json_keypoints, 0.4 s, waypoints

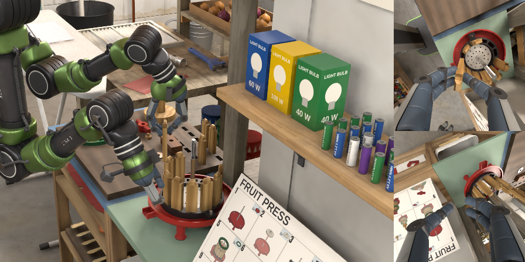R 330 -478 1032, 48 22 -85, 13 94 31, 22, tips 0 -20 145, 12 19 147, -12 19 146. L 441 -266 1067, -7 4 -100, 92 -39 -7, 6, tips 0 12 144, 12 -11 146, -12 -12 146. Base. Camera -115 -1528 1773, 41 79 -46, 90 -44 3
{"right": {"points": [272.5, -504.6, 1133.8, 327.0, -498.0, 1025.0, 332.3, -458.8, 1038.0], "thumb": [0.0, -19.9, 144.9], "index": [11.5, 18.8, 146.7], "middle": [-11.5, 18.9, 146.4]}, "left": {"points": [448.7, -270.0, 1186.5, 452.7, -270.7, 1065.8, 428.8, -260.6, 1067.8], "thumb": [0.0, 11.7, 143.6], "index": [11.5, -11.1, 145.7], "middle": [-11.5, -11.7, 145.6]}, "base": [0.0, 0.0, 0.000]}

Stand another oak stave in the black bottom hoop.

{"right": {"points": [272.6, -504.5, 1133.8, 327.0, -497.9, 1025.0, 332.3, -458.8, 1038.0], "thumb": [0.0, -20.0, 144.9], "index": [11.5, 18.4, 146.6], "middle": [-11.5, 18.5, 146.3]}, "left": {"points": [447.9, -269.4, 1097.5, 449.2, -269.5, 977.1, 431.4, -260.6, 978.5], "thumb": [0.0, -6.3, 134.6], "index": [11.5, 5.3, 138.1], "middle": [-11.5, 4.3, 138.2]}, "base": [-0.1, 0.0, 0.000]}
